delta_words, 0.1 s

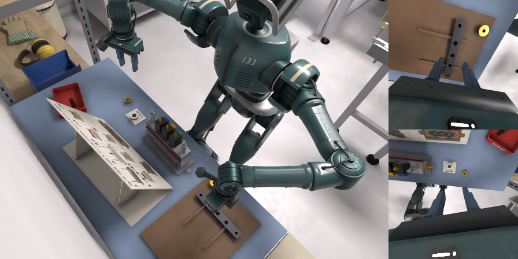R -185 715 737, -1 100 -1, -88 0 47, 44. L 135 882 305, 1 100 0, 74 0 68, 44. Base. Camera 984, 5 83 55, 100 -6 0

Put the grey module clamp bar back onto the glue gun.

R right 0 L right 5 down 19 near 7 tipaway 0
